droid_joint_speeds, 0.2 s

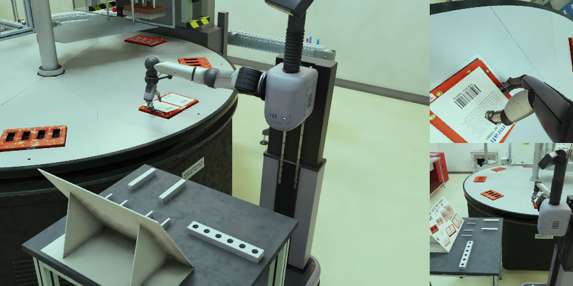R joints 120 128 87 62 70 97 114, 19 -665 958, -51 1 -86, 86 -2 -51, 44, tips 12 11 104, 20 68 105, 5 68 105, -8 34 55. Torso joints 826. Base. Camera 1545 567 1791, -76 -45 -47, -52 85 3

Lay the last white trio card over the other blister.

[0.08, 0.05, 0.09, -0.04, 0.10, -0.02, -0.09, 0.46, 0.000, 0.000, 0.000, 0.000, 0.000, 0.000, 0.000, 0.000, 0.000, 0.000, 0.000, 0.000, 0.000, 0.000, 0.000, 0.00]
